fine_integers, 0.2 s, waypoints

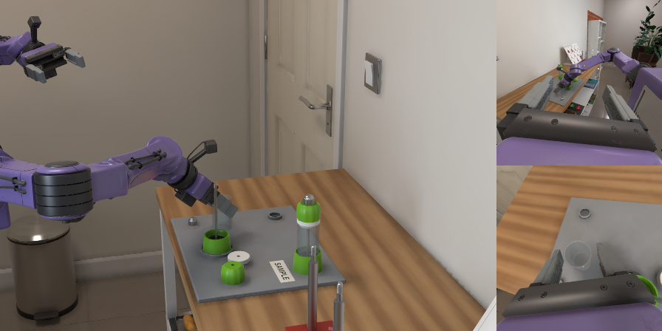R 564 -315 948, 71 5 -70, 7 -100 0, 65. L 337 58 1221, 13 -99 -7, -97 -12 -21, 94. Camera -171 -1675 1630, 48 80 -35, 86 -51 -1
56356,-31462,94790,-28714,-1049,-12032,6455,33745,5817,122091,12617,-13624,14153,9400

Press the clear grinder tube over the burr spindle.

56359,-31455,94808,-28712,-1046,-12030,2455,33754,5825,122088,12614,-13633,14154,9400
